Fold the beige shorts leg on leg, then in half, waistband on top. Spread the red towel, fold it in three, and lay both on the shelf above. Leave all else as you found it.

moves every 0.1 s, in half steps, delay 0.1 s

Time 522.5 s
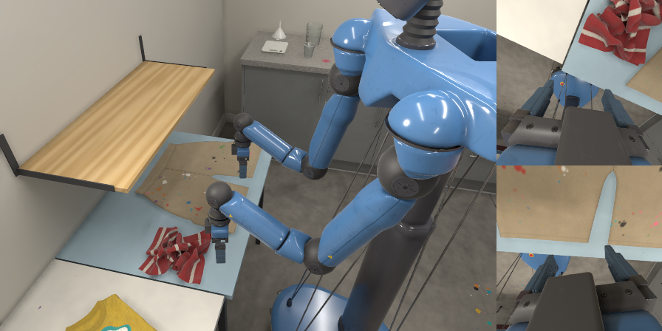C539 R499741539500600500495500600094e564701497 L483730427500600500496500600094e552696395

hold
B501500497
B502500491
B504500481
B506499472
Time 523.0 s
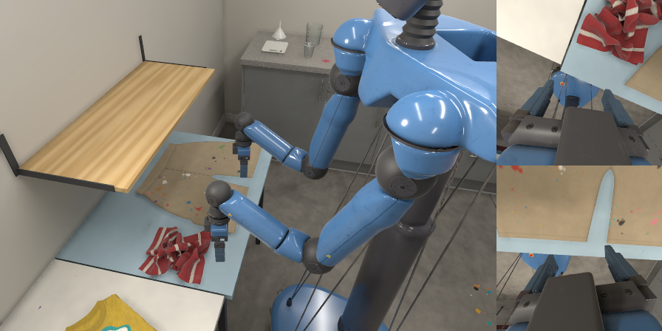C539 R501741541500600500497500600094e565701497 L482730429500600500497500600094e551696395

B508499463
B509499455
B511498447
B512498441
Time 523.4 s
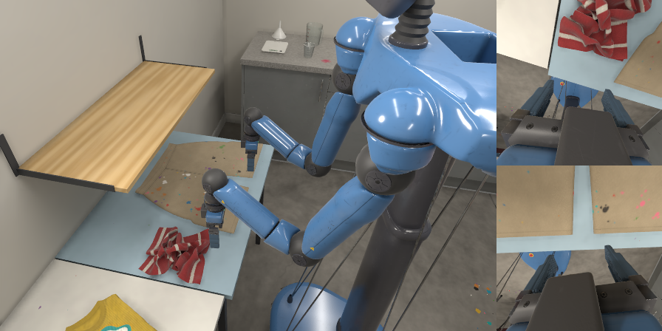C539 R511741552500600500510500600094e568701500 L478730443500600500510500600094e543696401

B513498435
B515498430
B516498426
B516498424
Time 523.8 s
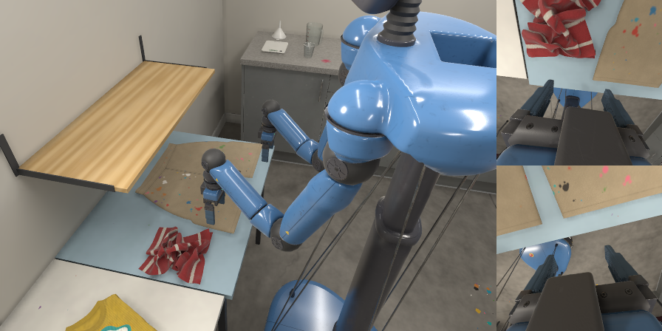C539 R530741569500600500530500595094e576701506 L476730469500600500530500595094e531696413

B516497422
B516497421
B516497421
B516497423
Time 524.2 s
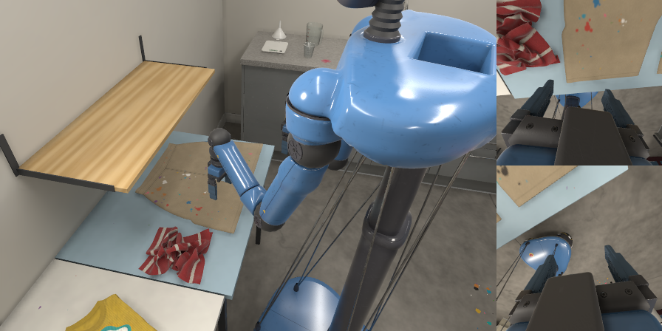C539 R557741582500600500552500585094e586701510 L480730499500600500552500585094e521696431

B515498426
B514498430
B514498435
B513498441
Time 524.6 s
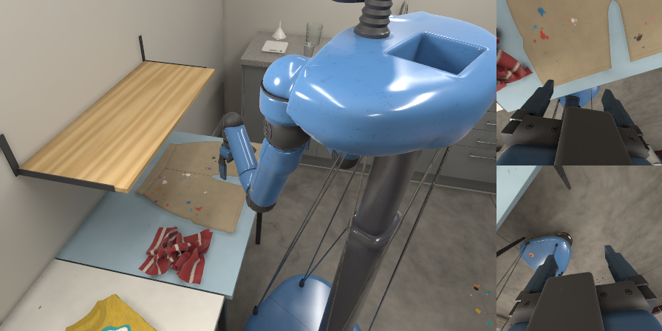C539 R584741589500600500570500571094e596701512 L491730525500600500570500571094e515696450

B511499448
B509499455
B507499463
B506499471
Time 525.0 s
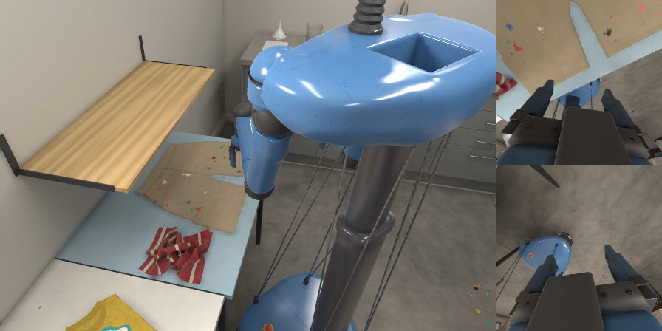C539 R603741590500600500580500560094e604701512 L501730541500600500580500559094e513696464

B504500480
B502500490
hold
hold
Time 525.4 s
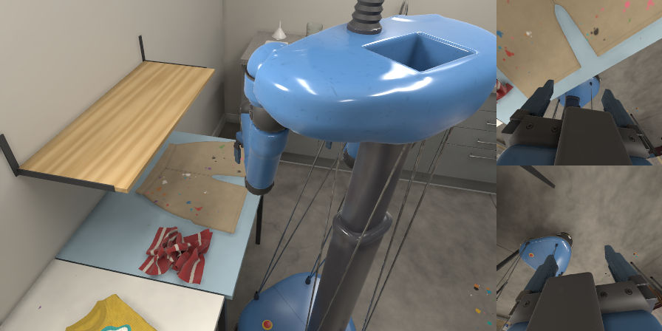C539 R610741589500600500583500555094e607701512 L505730546500600500583500555094e513696470

hold
hold
hold
hold
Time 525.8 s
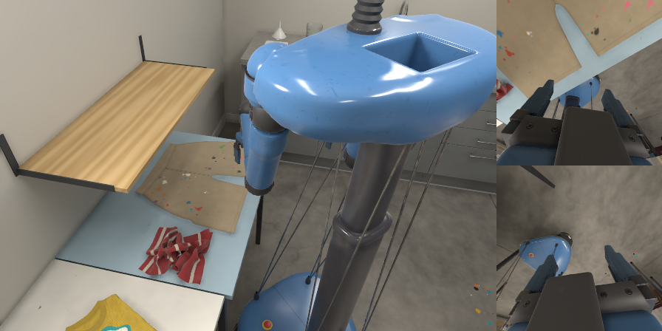C539 R610741589500600500583500555094e607701512 L505730545500600500583500555094e513696470

R500508500e500508500 L500508500e500508500
R500522500e500522500 L500522500e500522500
R500534500e500536500 L500536500e500536500
R500546500e500542497 L500546500e500542497
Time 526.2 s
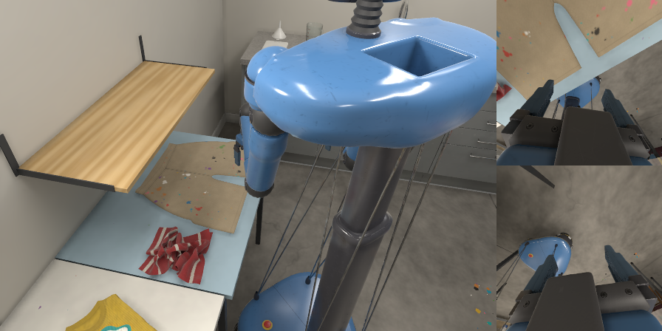C539 R610744589500600500583500555094e607703512 L505734545500600500583500555094e513698470

R500552500e500542497 L500550500e500542497
R500546500e500540497 L500544500e500540497
R500536500e500538500 L500538500e500540500
R501536499e500540500 L500538500e500540500
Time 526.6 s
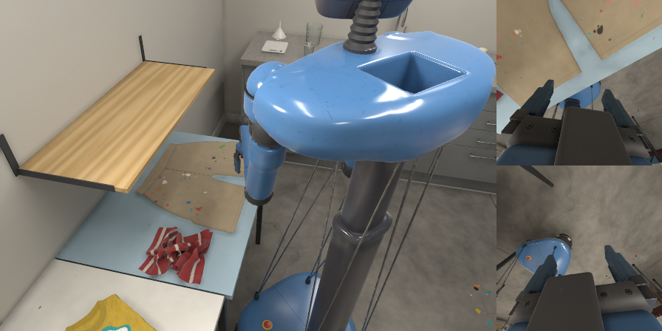C539 R610755589500600500583500555094e607712511 L505744545500600500583500555094e513708469

R500538497e500540500 L500538500e500540500
R499538499e500540500 L500536500e500540500
R500540500e500540500 L500538500e500540500
R500534500e500540503 L500534500e500540500
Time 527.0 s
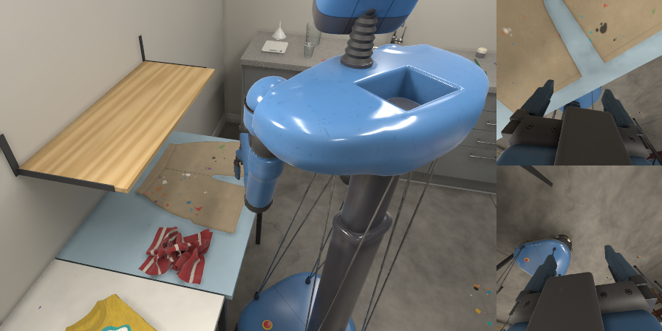C539 R610764589500600500583500555094e607721511 L505753545500600500583500555094e513717469

R500522500e500536503 L500524500e500536503
R500508500
hold
hold
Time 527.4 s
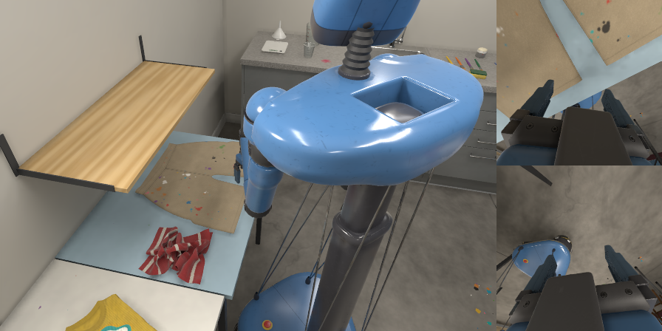C539 R610768589500600500583500555094e607728512 L505757546500600500583500555094e513724470

hold
hold
B499501501
B492506509
B480513521
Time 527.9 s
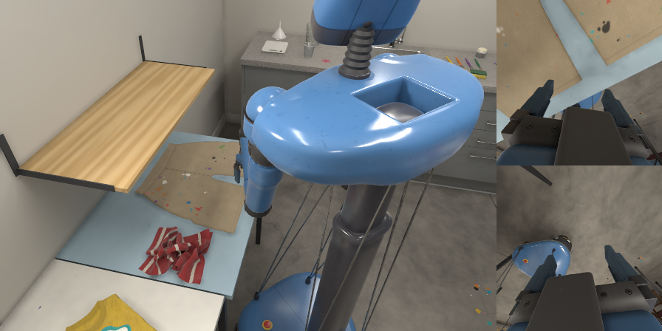C539 R609768589500600500583500555094e607728511 L505757545500600500583500555094e513723470

B471519530
B470519531
B477515523
L501500501 B490507510
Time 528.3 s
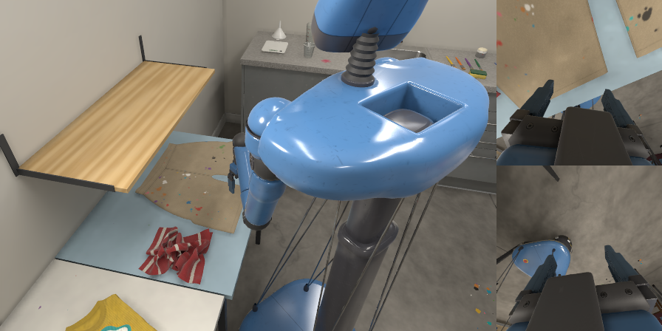C539 R599768579500600500579500562094e602728501 L498757527500600500579500562094e512723452

hold
hold
hold
hold
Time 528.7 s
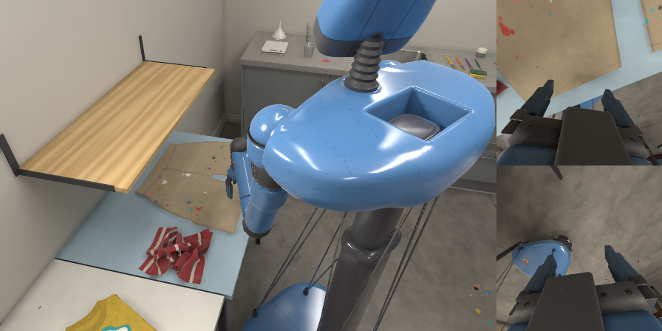C539 R597768577500600500577500563094e601728498 L496757523500600500578500563094e512723448

hold
hold
hold
hold
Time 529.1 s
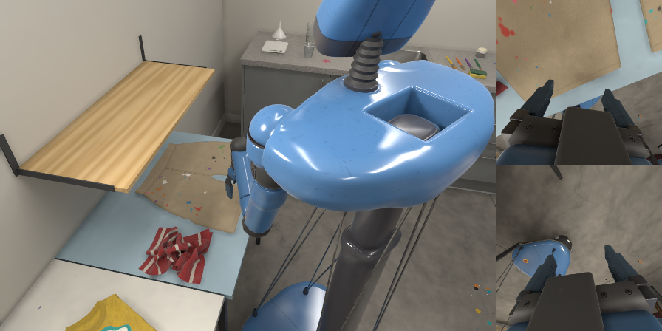C539 R596767576500600500577500563094e601728499 L496757522500600500578500563094e512723448

hold
R483494492501498501500 L492496500501498501500
R464486483503494503497 L483492498503496503497
R444482475504492504500 L473488499503492503500
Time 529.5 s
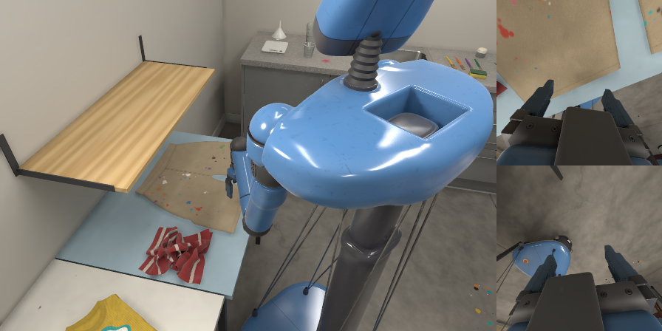C539 R595768576500600500577500564094e601728498 L496757523500600500577500564094e512723448

R428480468504490507500 L466486504504490504495
R423480468504488507500 L463486507504490507500
R423480468504488507496 L463486504503490506500
R421478467503488508500 L463486504504490504500
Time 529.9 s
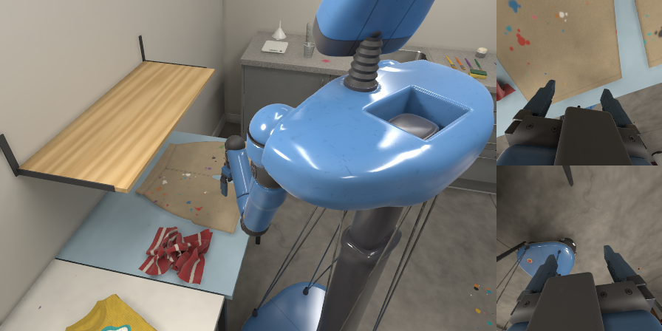C539 R580763570496600504572500569091e600728493 L489754523496600503573501569089e510723449

R421478467503488508500 L463486504506490505496
R423478468504488507500 L463486504504490507500
R421478467504488507497 L463486504503490506500
R421478467504490507500 L463486504503490506500
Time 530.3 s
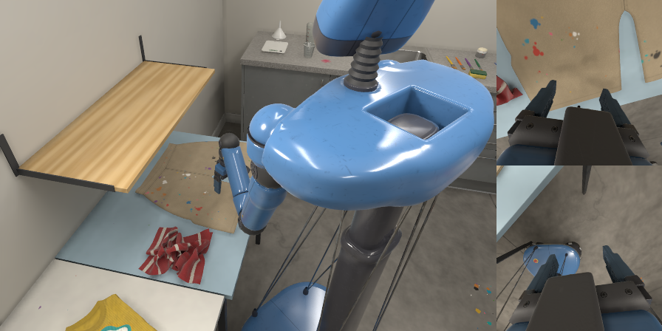C539 R563759562490599507565501576087e600729491 L480751524492599506567501574085e508722450

R423476468506490508500 L463486504504490507497
R423476468505488510500 L463486504506490505500
R423478468503488508496 L465484502504490504500
R421478467504488507500 L465484502503490506500
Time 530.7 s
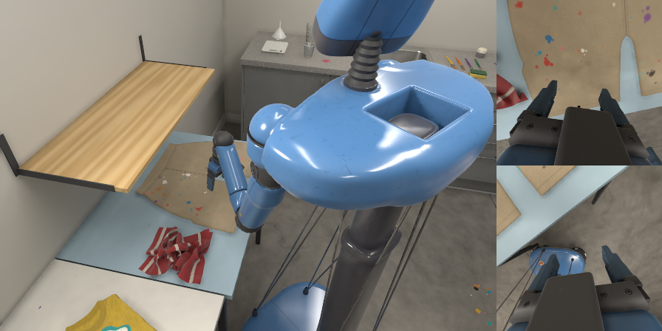C539 R545754555484598510559501581084e598729491 L472748525487599508561501579082e506721451

R421478467504488507500 L463486504503490506496
R423476468504488507500 L463486504506490505500
R423476468504488507496 L463486504506490505500
R421476467504488507500 L463486504504490507500
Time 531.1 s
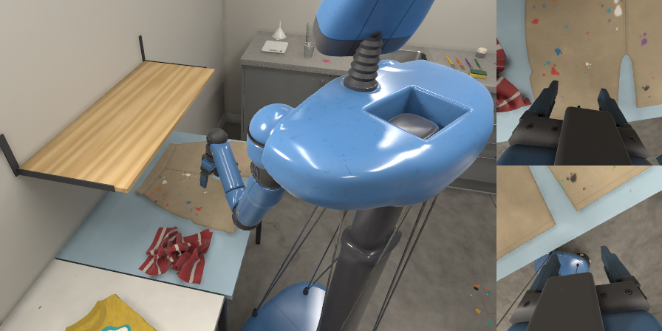C539 R528749548479597512551501586080e593728493 L464745526483598510555501584078e503720453

R426478468504488507500 L465486502503490506497
R441484475503492506500 L472488501503492503500
R457488481502494504500 L479490502503494503500
R477492489502496504500
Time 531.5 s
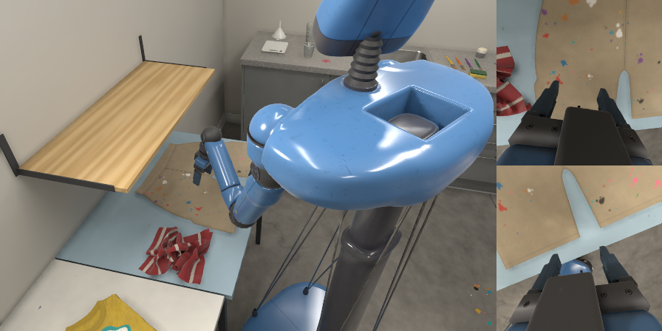C539 R512744541474596513544500590076e586727496 L457742526478597512548500588075e501719454

hold
hold
hold
hold
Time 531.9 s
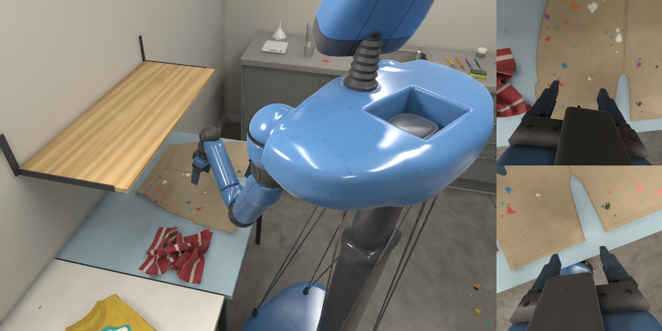C539 R509743540472595513542500591076e585727496 L455741527477597512547500588075e500719455

hold
R500504500 L500504500
R501516499e500516500 L500516500e500516500
R501532499e499534501 L500532500e500534500
R500544500e500542500 L500544500e501544499
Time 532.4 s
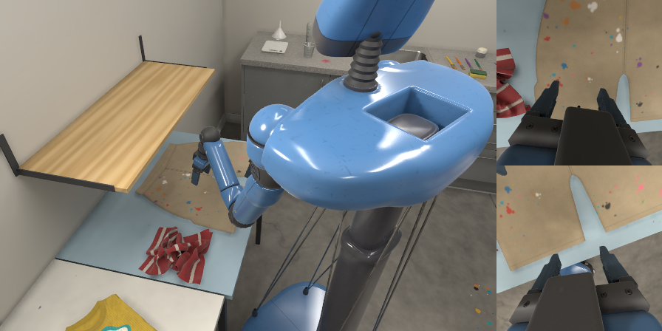C539 R509745540472595513542500591076e585728496 L455743527477597512547500588075e500720454

R499552501e504542498 L500550500e501544496
R500548500e503542500 L500548500e501542496
R501538499e499540501 L500540500e500540500
R500536500e499540501 L500536500e500540500
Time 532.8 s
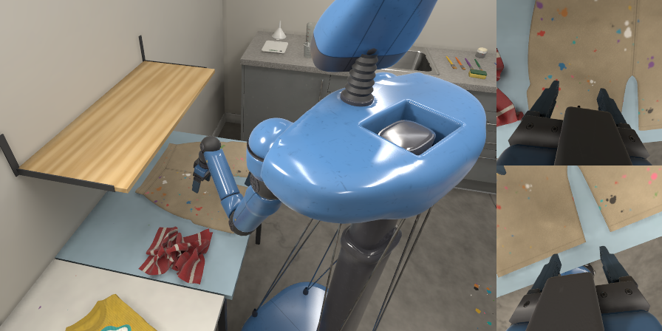C539 R509756540472595513542500591076e586737495 L455754527477597512547500588075e501730454

R500536500e497540503 L500534500e500540500
R500526500e493538504 L500526500e499538504
hold
hold
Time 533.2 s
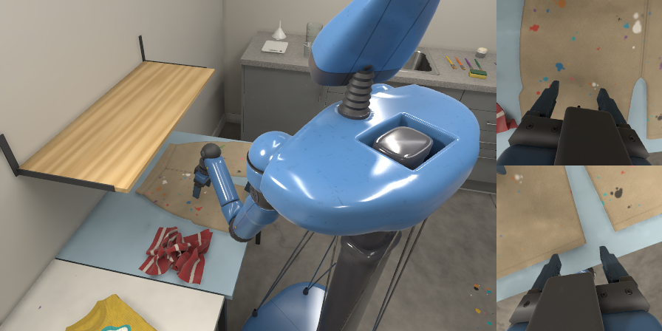C539 R509763540472595513542500591076e585746496 L455761527477597512547500588075e500739455

hold
hold
hold
R492502485500498500497 L482502502500498500500
